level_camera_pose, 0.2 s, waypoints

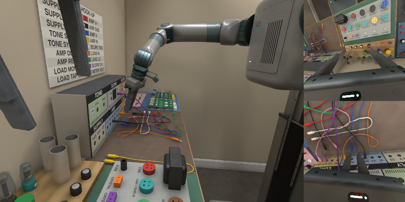R -112 269 781, -29 95 11, -36 0 -93, 21. L -136 53 237, 0 94 33, -16 33 -93, 128. Base. Camera 367, 1 28 96, 100 -3 0
R472567445471595511464500407021 L466513309500594533484533407128 B500500500

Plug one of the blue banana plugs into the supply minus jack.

R471571445471595511464500407021
